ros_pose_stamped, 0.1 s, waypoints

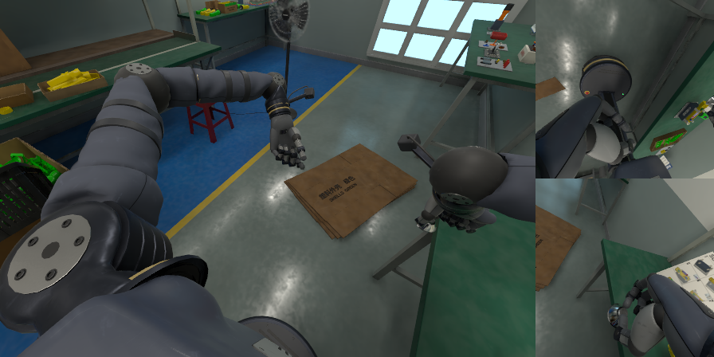R 501 -99 161, 0 0 -100, 81 -59 0, 4, tips 18 32 107, 19 58 108, 6 44 69, -9 41 61, -21 40 55. L 464 202 198, -59 -81 0, 1 0 100, 5, tips 15 -33 124, 15 -62 125, 6 -44 74, -10 -40 66, -21 -39 60. Base. Head 37 48. Camera 115 48 546, 53 40 -75, 60 -80 0
right_pose: {position: {x: 0.5015, y: -0.0995, z: 0.1613}, orientation: {x: 0.891, y: 0.455, z: -0.001, w: 0.002}}
right_gripper: {position: 0.0035}
right_thumb: {thumb_x: 0.0181, thumb_y: 0.0325, thumb_z: 0.1069}
right_index: {index_x: 0.0188, index_y: 0.0584, index_z: 0.1085}
right_middle: {middle_x: 0.0065, middle_y: 0.0436, middle_z: 0.0686}
right_ring: {ring_x: -0.0095, ring_y: 0.0412, ring_z: 0.0611}
right_little: {little_x: -0.0212, little_y: 0.0402, little_z: 0.0552}
left_pose: {position: {x: 0.4635, y: 0.2022, z: 0.1985}, orientation: {x: 0.672, y: -0.215, z: -0.220, w: 0.673}}
left_gripper: {position: 0.0052}
left_thumb: {thumb_x: 0.0149, thumb_y: -0.0327, thumb_z: 0.1240}
left_index: {index_x: 0.0153, index_y: -0.0621, index_z: 0.1255}
left_middle: {middle_x: 0.0062, middle_y: -0.0438, middle_z: 0.0743}
left_ring: {ring_x: -0.0100, ring_y: -0.0400, ring_z: 0.0661}
left_little: {little_x: -0.0212, little_y: -0.0391, little_z: 0.0596}
base: {forward: 0.0000, left: 0.0000, turn_left: 0.000}
head: {pan: 0.644, tilt: 0.839}

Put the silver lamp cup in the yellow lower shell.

right_pose: {position: {x: 0.5004, y: -0.0999, z: 0.1620}, orientation: {x: 0.893, y: 0.451, z: 0.001, w: 0.002}}
right_gripper: {position: 0.0007}
right_thumb: {thumb_x: 0.0182, thumb_y: 0.0347, thumb_z: 0.1056}
right_index: {index_x: 0.0192, index_y: 0.0554, index_z: 0.1071}
right_middle: {middle_x: 0.0065, middle_y: 0.0436, middle_z: 0.0685}
right_ring: {ring_x: -0.0096, ring_y: 0.0404, ring_z: 0.0616}
right_little: {little_x: -0.0204, little_y: 0.0402, little_z: 0.0559}
left_pose: {position: {x: 0.4615, y: 0.2015, z: 0.1995}, orientation: {x: 0.675, y: -0.221, z: -0.219, w: 0.669}}
left_gripper: {position: 0.0054}
left_thumb: {thumb_x: 0.0147, thumb_y: -0.0320, thumb_z: 0.1240}
left_index: {index_x: 0.0160, index_y: -0.0619, index_z: 0.1254}
left_middle: {middle_x: 0.0062, middle_y: -0.0437, middle_z: 0.0744}
left_ring: {ring_x: -0.0101, ring_y: -0.0401, ring_z: 0.0661}
left_little: {little_x: -0.0210, little_y: -0.0390, little_z: 0.0597}
base: {forward: -0.0004, left: 0.0000, turn_left: -0.053}
head: {pan: 0.632, tilt: 0.841}
